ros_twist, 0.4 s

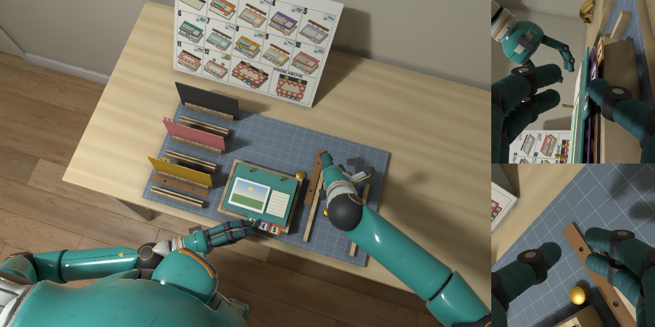R 508 -232 903, 64 11 -76, -46 -74 -49, 18, tips 0 -18 145, 12 17 146, -12 18 147. L 291 -77 886, 56 -83 2, -7 -7 -100, 21, tips 0 20 145, 12 -17 146, -12 -18 146. Base. Camera 164 -121 1839, 29 10 -95, 31 -95 0

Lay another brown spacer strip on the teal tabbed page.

right_twist: {linear: {x: 0.006, y: 0.010, z: -0.011}, angular: {x: -0.49, y: 0.07, z: 0.50}}
right_gripper: {position: 0.019}
right_thumb: {thumb_x: 0.000, thumb_y: 0.000, thumb_z: 0.000}
right_index: {index_x: 0.000, index_y: 0.000, index_z: 0.000}
right_middle: {middle_x: 0.000, middle_y: 0.000, middle_z: 0.000}
left_twist: {linear: {x: 0.053, y: 0.011, z: 0.131}, angular: {x: 0.08, y: 0.56, z: 0.10}}
left_gripper: {position: 0.020}
left_thumb: {thumb_x: 0.000, thumb_y: 0.000, thumb_z: 0.000}
left_index: {index_x: 0.000, index_y: 0.000, index_z: 0.000}
left_middle: {middle_x: 0.000, middle_y: 0.000, middle_z: 0.000}
cmd_vel: {linear: {x: 0.000, y: 0.000}, angular: {z: 0.000}}
